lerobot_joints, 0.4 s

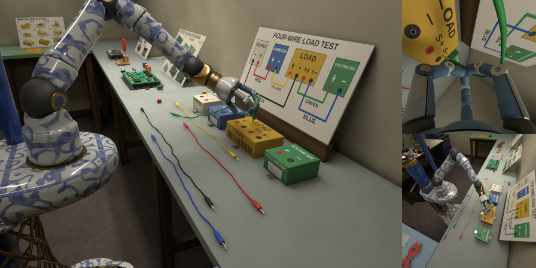R joints -43 44 -46 107 -86 24 139, 663 -103 144, 62 -66 -42, 30 -30 91, 6, tips 0 -16 128, 7 -5 135, -8 -5 135. Torso joints 513. Base. Camera 137 -855 474, 36 83 -43, 92 -40 0
{"j1.pos": -42.7, "j2.pos": 44.1, "j3.pos": -46.3, "j4.pos": 107.0, "j5.pos": -85.6, "j6.pos": 24.1, "j7.pos": 139.5, "grip.pos": 4, "thumb_x.pos": 0.0, "thumb_y.pos": -15.6, "thumb_z.pos": 128.3, "index_x.pos": 7.3, "index_y.pos": -4.7, "index_z.pos": 134.7, "middle_x.pos": -7.6, "middle_y.pos": -4.7, "middle_z.pos": 134.7, "t1.pos": 513.4, "forward.pos": 0.0, "left.pos": 0.0, "turn_left.pos": 0.0}

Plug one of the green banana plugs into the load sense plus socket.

{"j1.pos": -42.0, "j2.pos": 45.7, "j3.pos": -46.3, "j4.pos": 106.3, "j5.pos": -87.0, "j6.pos": 23.2, "j7.pos": 141.6, "grip.pos": 13, "thumb_x.pos": 0.0, "thumb_y.pos": -9.5, "thumb_z.pos": 124.8, "index_x.pos": -18.7, "index_y.pos": -10.7, "index_z.pos": 111.6, "middle_x.pos": 17.8, "middle_y.pos": -10.5, "middle_z.pos": 112.8, "t1.pos": 513.4, "forward.pos": -0.2, "left.pos": 0.0, "turn_left.pos": 0.0}
